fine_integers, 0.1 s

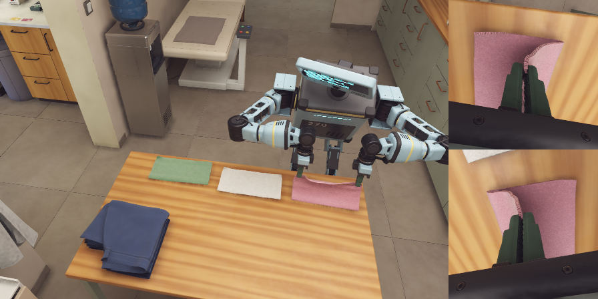R 440 -118 901, 16 0 -99, -99 -2 -16, 3. L 438 141 900, 17 0 -99, 98 -6 17, 5. Base. Camera 1504 -236 2033, -70 -16 -69, -22 98 0
44019,-11830,90079,-21574,21143,-1733,334,43766,14102,90035,22000,20711,1913,515,0,0,0

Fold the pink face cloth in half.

42148,-11785,88074,-21966,20581,-2096,10,41955,14060,88129,22340,20112,2252,665,8,-11,0
